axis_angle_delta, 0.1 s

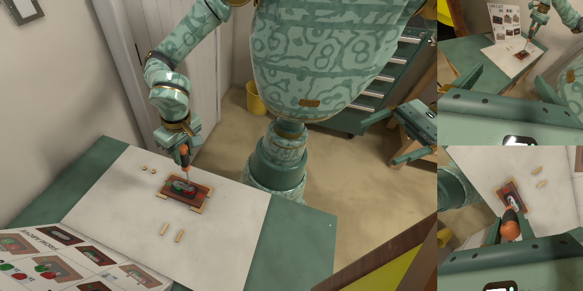R 358 -342 229, -1 0 -100, 85 -53 0, 33. L 302 144 306, 34 -86 -39, -92 -38 5, 110. Base. Camera 725 -185 709, -65 -11 -75, -15 99 -1

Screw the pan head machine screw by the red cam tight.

right position: -0.1 -0.1 -0.3; rotation: -0.02 0.01 -1.00 22.5; gripper: 2.4
left position: 0.0 0.0 0.0
